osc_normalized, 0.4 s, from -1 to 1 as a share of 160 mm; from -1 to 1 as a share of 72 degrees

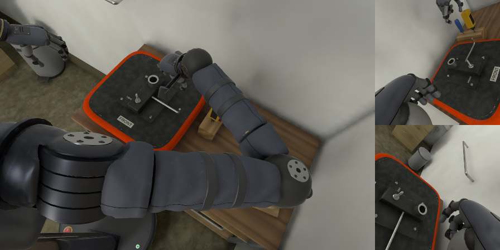R 463 -267 288, 18 -11 -98, 56 83 0, 41, tips 15 8 117, 15 85 118, 7 44 74, -10 41 66, -21 39 60. L 441 131 300, 6 -9 -99, -54 84 -10, 61, tips 15 -9 125, 21 -85 126, 4 -85 125, -12 -86 122, -27 -88 109. Base. Camera 22 -361 902, 43 3 -90, 19 -98 6

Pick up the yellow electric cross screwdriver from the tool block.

[-0.014, -0.563, 0.008, -0.010, -0.018, 0.088, 0.15, 0.000, 0.000, 0.000, 0.000, 0.000, 0.000, 0.000, 0.000, 0.000, 0.000, 0.000, 0.000, 0.000, 0.000, 0.000, 0.000, 0.000, 0.000, 0.000, 0.000, 0.000, -0.27, 0.000, 0.000, 0.000, 0.000, 0.000, 0.000, 0.000, 0.000, 0.000, 0.000, 0.000, 0.000, 0.000, 0.000, 0.000, 0.000, 0.000, 0.000]
